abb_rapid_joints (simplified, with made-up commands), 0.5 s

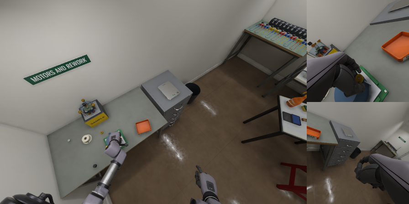R joints -44 -7 134 -1 -53 -7, 231 -250 246, 0 0 -100, 100 0 0, 0, tips 32 78 94, 26 110 121, 5 41 64, -11 37 59, -27 36 54. L joints -23 1 90 -32 -42 57, 308 335 104, -1 1 -100, -80 -60 1, 31, tips 15 -24 125, 23 -70 126, 5 -70 125, -11 -40 66, -27 -38 59. Torso joints 702. Base. Camera 223 21 1018, 47 15 -87, 31 -95 0
T_ROB_R: MoveAbsJ [-43.9,-7.5,133.9,-1.4,-53.0,-6.7], v10, fine, tool0;
T_ROB_R: g_MoveTo 0.0;
T_ROB_R: Set_thumb [32.5,78.2,94.3];
T_ROB_R: Set_index [26.5,110.1,121.2];
T_ROB_R: Set_middle [5.0,40.7,63.7];
T_ROB_R: Set_ring [-11.2,37.4,58.7];
T_ROB_R: Set_little [-26.9,36.3,54.3];
T_ROB_L: MoveAbsJ [-23.2,1.2,90.3,-32.1,-41.7,57.0], v10, fine, tool0;
T_ROB_L: g_MoveTo 31.1;
T_ROB_L: Set_thumb [15.4,-23.9,124.6];
T_ROB_L: Set_index [22.5,-69.8,125.8];
T_ROB_L: Set_middle [5.0,-70.1,125.2];
T_ROB_L: Set_ring [-11.3,-40.0,65.8];
T_ROB_L: Set_little [-27.1,-37.7,59.4];
Set_torso [702.1];
Set_base [0.0,0.0,0.0];

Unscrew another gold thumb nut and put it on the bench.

T_ROB_R: MoveAbsJ [-43.9,-7.7,133.8,-1.5,-52.9,-6.8], v10, fine, tool0;
T_ROB_R: Set_thumb [32.4,78.1,94.3];
T_ROB_R: Set_index [26.5,110.0,120.8];
T_ROB_R: Set_middle [5.0,40.1,64.1];
T_ROB_R: Set_ring [-11.1,37.9,58.4];
T_ROB_R: Set_little [-26.6,36.3,54.2];
T_ROB_L: MoveAbsJ [-24.9,17.1,98.2,30.3,-38.0,-22.4], v500, fine, tool0;
T_ROB_L: g_MoveTo 31.5;
T_ROB_L: Set_thumb [15.4,-24.0,124.6];
T_ROB_L: Set_index [22.3,-69.7,125.8];
T_ROB_L: Set_middle [5.0,-70.4,125.3];
T_ROB_L: Set_ring [-11.5,-40.0,65.9];
T_ROB_L: Set_little [-27.4,-37.6,58.8];
